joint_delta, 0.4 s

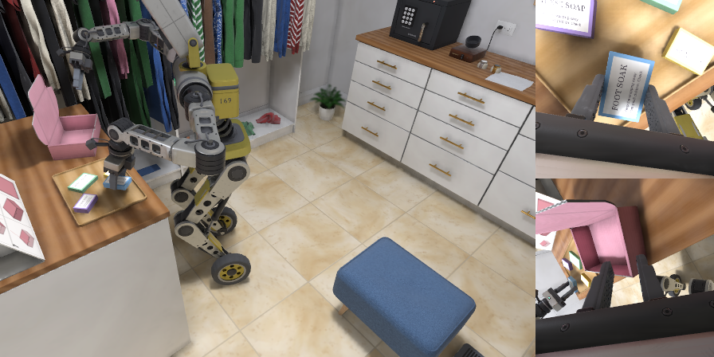R joints 112 61 -104 95 -52 62 33, 500 -201 1008, 22 63 -75, -2 -76 -64, 30. L joints 90 93 -86 132 -92 78 15, 343 332 900, 26 -11 -96, -41 -91 -1, 49. Torso joints 329. Base. Camera 140 1350 1676, -23 -74 -63, -96 26 4

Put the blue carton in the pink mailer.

R492501508500496501501500 L596346517471543594668490 T501 B500500500
